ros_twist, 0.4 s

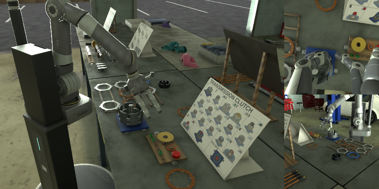R 256 -394 983, 28 -19 -94, -50 -87 2, 20, tips 0 -23 176, 30 123 158, 0 20 178, -30 122 160. Base. Camera -612 -1086 1601, 69 57 -45, 64 -77 0

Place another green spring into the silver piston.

twist: {linear: {x: -0.101, y: -0.152, z: -0.097}, angular: {x: 0.03, y: -0.03, z: -1.17}}
gripper: {position: 0.020}
thumb: {thumb_x: 0.000, thumb_y: 0.000, thumb_z: 0.000}
index: {index_x: 0.000, index_y: 0.005, index_z: -0.004}
middle: {middle_x: 0.000, middle_y: 0.000, middle_z: 0.000}
ring: {ring_x: 0.000, ring_y: 0.000, ring_z: 0.000}
cmd_vel: {linear: {x: 0.000, y: 0.000}, angular: {z: 0.000}}
